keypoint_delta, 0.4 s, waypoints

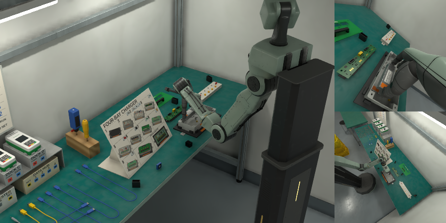R 131 1341 2146, 1 100 0, 56 -1 83, 61, tips 19 2 149, 20 110 150, 8 54 76, -14 52 67. Base. Camera 1428, 0 53 85, 100 0 0

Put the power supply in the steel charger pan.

R500527502509500515493499488t502527500i501474500m500500500r500500500
